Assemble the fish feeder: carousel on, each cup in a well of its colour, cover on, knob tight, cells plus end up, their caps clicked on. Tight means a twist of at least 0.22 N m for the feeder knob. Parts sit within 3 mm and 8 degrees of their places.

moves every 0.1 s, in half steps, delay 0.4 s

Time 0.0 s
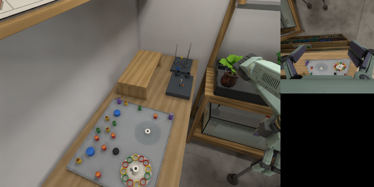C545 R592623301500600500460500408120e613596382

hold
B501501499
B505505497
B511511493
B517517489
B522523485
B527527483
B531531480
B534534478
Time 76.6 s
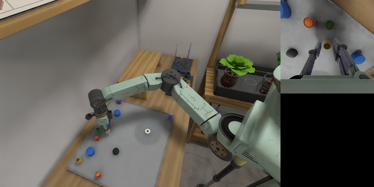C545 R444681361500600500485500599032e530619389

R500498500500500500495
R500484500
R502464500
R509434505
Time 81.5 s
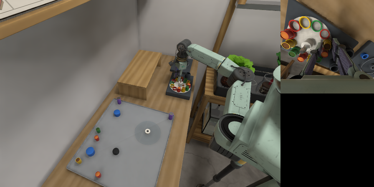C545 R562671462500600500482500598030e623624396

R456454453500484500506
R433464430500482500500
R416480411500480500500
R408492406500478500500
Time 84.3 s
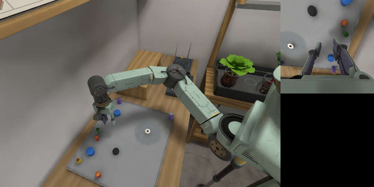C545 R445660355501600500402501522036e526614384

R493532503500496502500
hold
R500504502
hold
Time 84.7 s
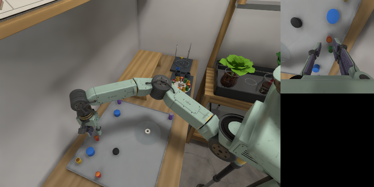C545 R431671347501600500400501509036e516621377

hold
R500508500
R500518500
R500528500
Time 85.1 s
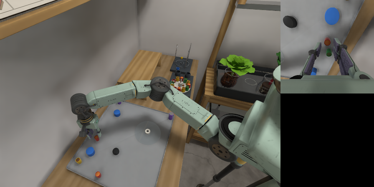C545 R431674348500600500400500508036e516622377

R500530500
R500524502
R500514502500500500480
R500506500
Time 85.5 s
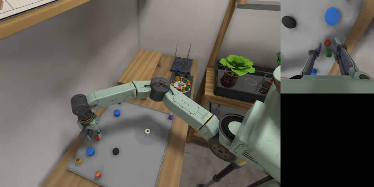C545 R431676347500600500400500508036e516622377

hold
hold
hold
hold
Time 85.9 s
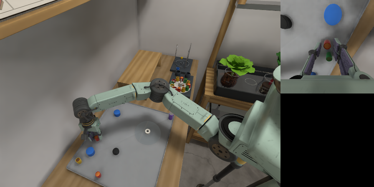C545 R431681348500600500400500508035e516625378

R500498500
R500484500500500500495
R500464502
R509436507500504500500
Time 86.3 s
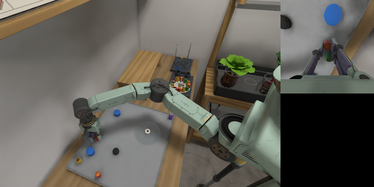C545 R431681348500600500400500508020e516625378

R524416516500508500500
R554416534500512500500
R581430552500514500500
R602458565500514500500
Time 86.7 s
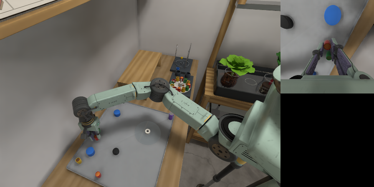C545 R431676348500600500400500508020e516622378

R613480571500516498500
R620494576499518496500
R617498573499518496500
R618500578498518498500
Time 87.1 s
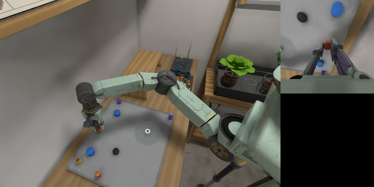C545 R443661356499600500401499517020e531613387

R614502577500518498500
R614502581498518498500
R611502583498520498500
R611502587498520498500
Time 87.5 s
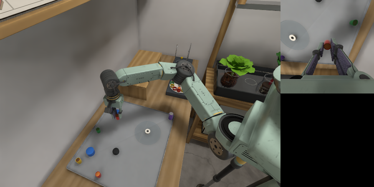C545 R467659371499600500404499529020e556612400

R609502588500520498500
R602502589500520498500
R602502593500520498500
R601500597500520498500
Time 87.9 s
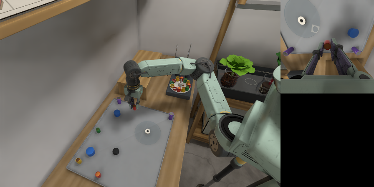C545 R490659388499600500409499542020e582614404

R597500599500520500500
R593500600500518500500
R592500604500518498500
R592502606500518498500e547498481
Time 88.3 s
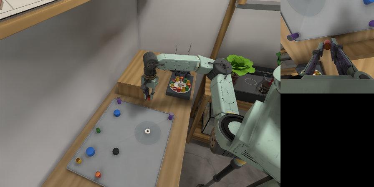C545 R509659405500600500415500553020e598616403

R590502606502516498500e538478477
R588500606502516498500e529482480
R586502601502514500500e518494490
R576506590502514500500e513508496
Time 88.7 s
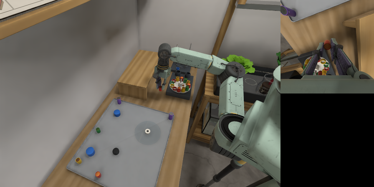C545 R530659429500600499424500565020e615618399

R560510571502512498500
R536514544502508498500
R517518523
R505514509
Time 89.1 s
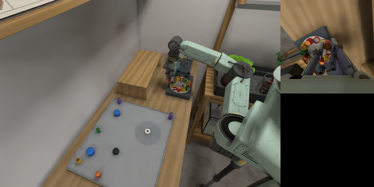C545 R549659450499600499432500573020e619617396

hold
hold
hold
R498512500
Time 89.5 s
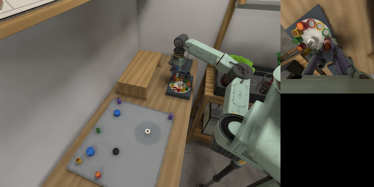C545 R555662458500600500435500576020e619619397

R498524500
R500532500500502500500
R500530500
R500526500
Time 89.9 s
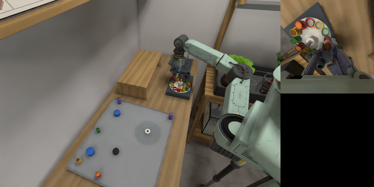C545 R555663458500600500435500576020e619619397

R500522500
hold
hold
hold
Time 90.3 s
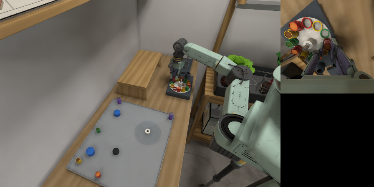C545 R555669458500600500436500577020e620622397

R500500500500500500510
hold
hold
hold
R500492500
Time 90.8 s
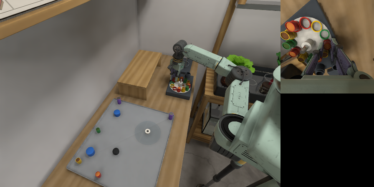C545 R555671458500600500436500577020e621623397

R500478500
R493462491500498500500
R479452477500496500500
R456454453500494500506
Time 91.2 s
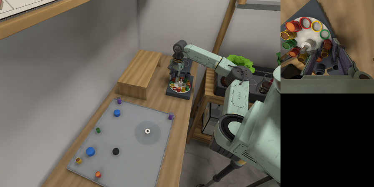C545 R555671458500600500436500577030e621623397

R433464430500492500500
R416480413500490500500
R410492408500490500500
R408498406498490500500
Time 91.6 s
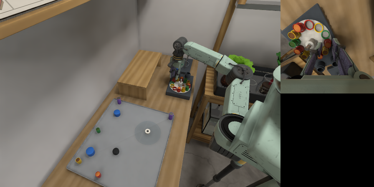C545 R553663455500600500434500576030e619618397

R407500404498490500500
R408500406498488500500
R406500406500488502500
R402500407500488502500
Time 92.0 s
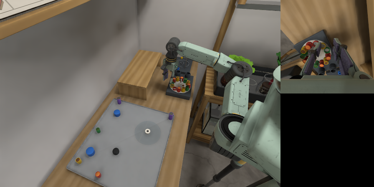C545 R536659437500600501430500571036e614615398

R400500409498488502500
R397500414498486500500
R397500418500486500500
R394500420500488502500
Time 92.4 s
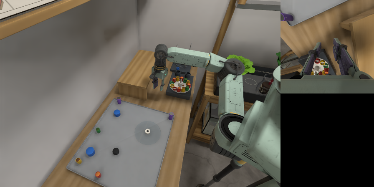C545 R520659420500600501425500566036e606613400

R392500422500488502500
R391500426500488502500
R387500427500486500500
R387500431500488502500
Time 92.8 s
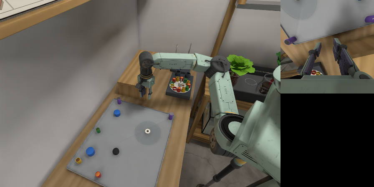C545 R499659402501600501419500558036e588610403

R386500435500488502500
R384500437500488502500
R386502439500490502500
R384508439500490502500
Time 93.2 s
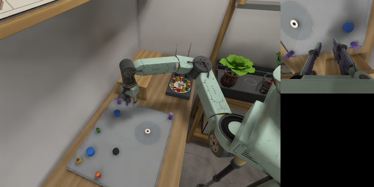C545 R474659384501600500413501550036e559609399

R387520441502490502500
R404538450502492502500
R426558463502492502500
R453564479500494502500
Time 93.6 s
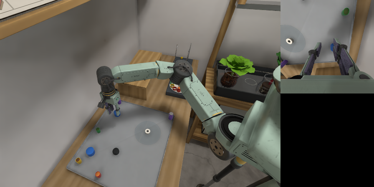C545 R450659371501600500410501543036e534611389

R479554493500496502500
R494534501
R500514502
hold
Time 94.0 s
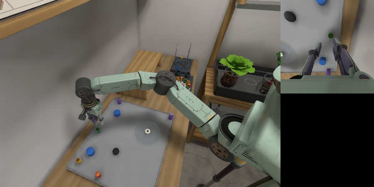C545 R433666361501600500408501538036e521616380

hold
hold
R500508502
R500518502
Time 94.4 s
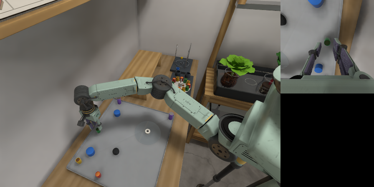C545 R430674360500600500407500536036e518620379

R500528500
R500530500
R500524500
R500516502500498500480
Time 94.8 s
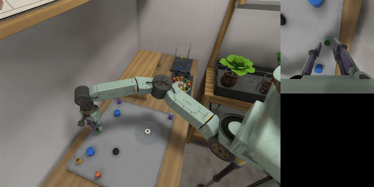C545 R430676360500600500407500536036e518621379

hold
hold
hold
hold
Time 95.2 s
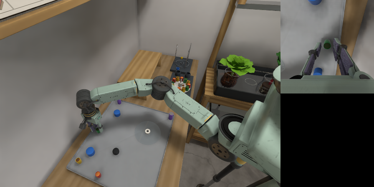C545 R430681360500600500407500536036e518623380

hold
hold
hold
hold
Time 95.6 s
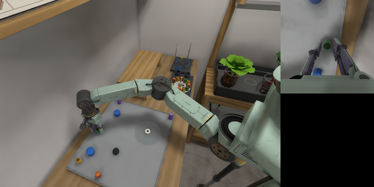C545 R430681360500600500407500536033e518623380

hold
R500498500500500500495
R500484500
R502464500
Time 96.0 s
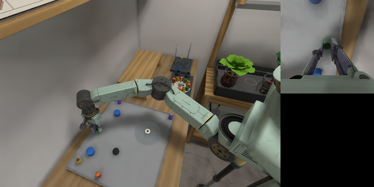C545 R430681360500600500407500536020e518623380

R512436504
R524416514
R554416530
R585430544
R609458556
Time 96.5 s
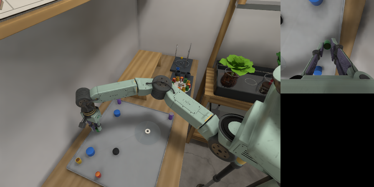C545 R431674360500600500407500536020e519620380

R618478562
R622494562
R624500564500498498500
R624502566
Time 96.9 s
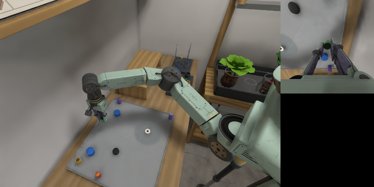C545 R443660367499600500407499536020e529613385

R619502570e623498528
R619502574
R618500578498498498500
R616500579
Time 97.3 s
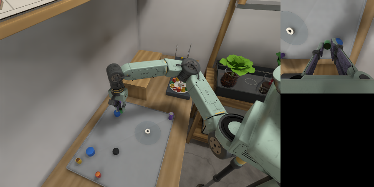C545 R471659382499600501406498535020e560610400

R613502585
R607502586
R606502590
R604500594
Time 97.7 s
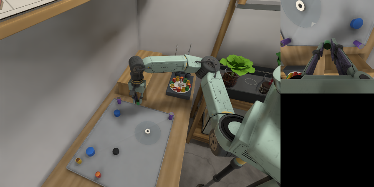C545 R495659398499600500406499534020e585612403

R601500597500498498500
R599502599
R597502599
R597502599
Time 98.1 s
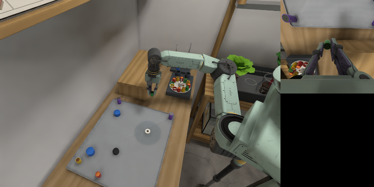C545 R517659416499600500406499534020e604616401

R591504596
R579508582e524498489
R563510568e516478486
R540512542e510478489
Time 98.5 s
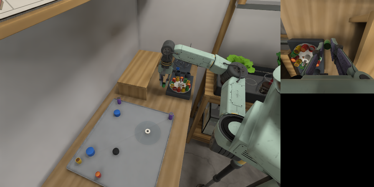C545 R537659437500600499406500533020e616619399

R519516523502498500500
R505512509
R502506502
hold
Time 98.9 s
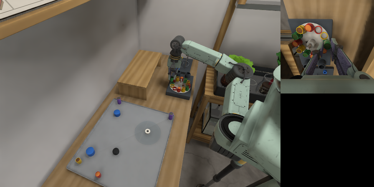C545 R549661451500600499406500533020e619618397

hold
R500512502
R500524502
R500532500
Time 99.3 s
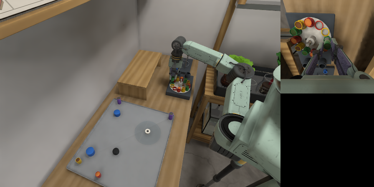C545 R551663452500600500405500532020e620618396

R500530500
R500526500
R500522500
R500514500
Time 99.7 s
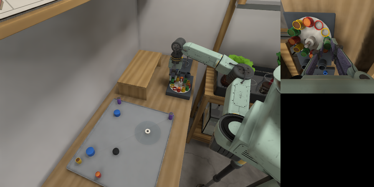C545 R551667452500600500405500532020e621620397

hold
hold
R500500500500500500510
hold
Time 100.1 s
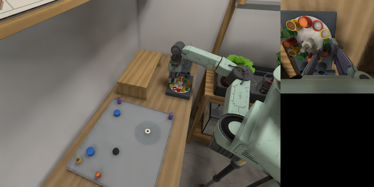C545 R551671452500600500405500532020e621622397

hold
hold
R500492500
R500478500
R493458493
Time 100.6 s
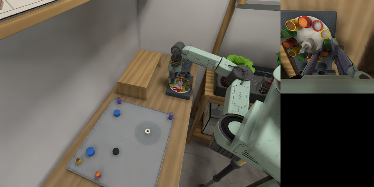C545 R551671452500600500405500532030e621622397

R479440479
R456438457500500500506
R429450431
R409470414
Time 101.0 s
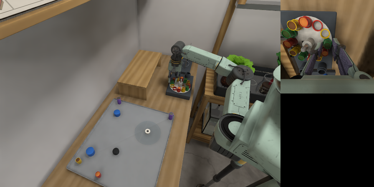C545 R551668452500600500405500532030e621620397

R404488409500502500500
R401496405
R402500407
R404500407
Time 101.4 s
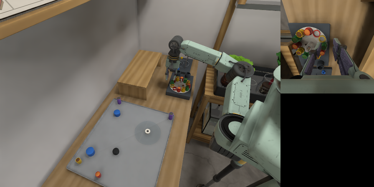C545 R540657442500600500405500532036e616613397

R404500407
R404500407
R404500407
R401500405
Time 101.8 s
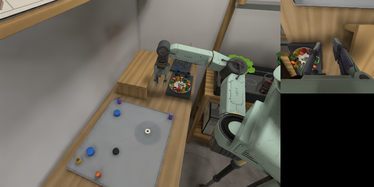C545 R523656424500600501406500533036e608611399

R401500405e402504508
R403500405e396512505
R401500405498502502500
R401500405
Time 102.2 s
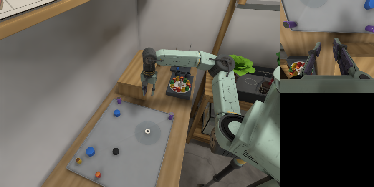C545 R500656402500600501406500533036e587606401

R403500405
R403500405500500500500
R404500409
R404500407
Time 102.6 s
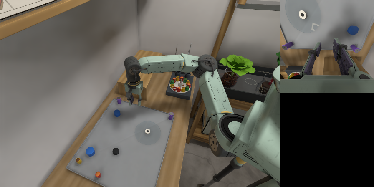C545 R480656383500600500406500534036e565607400

R403500405
R401500405
R402500409502502502500
R402502407
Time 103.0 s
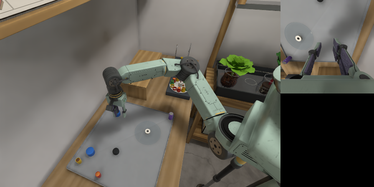C545 R460656363501600500406501534036e542606391

R402506407
R404516409
R407530414
R420550426
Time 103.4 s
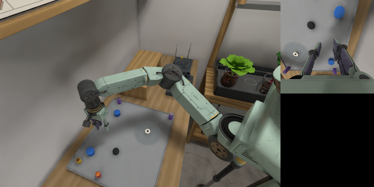C545 R440656343501600500406501535036e520607375

R438570443
R460574468
R483558490
R494534499
